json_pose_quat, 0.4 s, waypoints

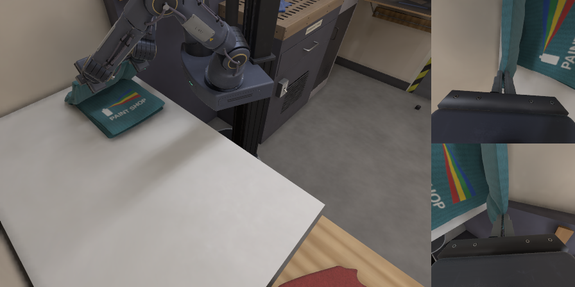R 396 -57 207, 21 -80 -57, 28 -51 81, 3. L 576 26 208, 35 -74 -57, -24 52 -82, 4. Base. Camera 417 948 756, -25 -61 -75, -93 37 0
{"right": {"position": [0.396, -0.057, 0.207], "rotation": [0.464, 0.868, 0.178, 0.027], "gripper": 0.003}, "left": {"position": [0.576, 0.026, 0.208], "rotation": [0.104, -0.193, 0.865, -0.451], "gripper": 0.004}, "base": [0.000, 0.000, 0.000]}

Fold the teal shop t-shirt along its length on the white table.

{"right": {"position": [0.381, -0.029, 0.182], "rotation": [0.462, 0.868, 0.178, 0.028], "gripper": 0.000}, "left": {"position": [0.562, 0.055, 0.182], "rotation": [0.102, -0.189, 0.864, -0.455], "gripper": 0.000}}
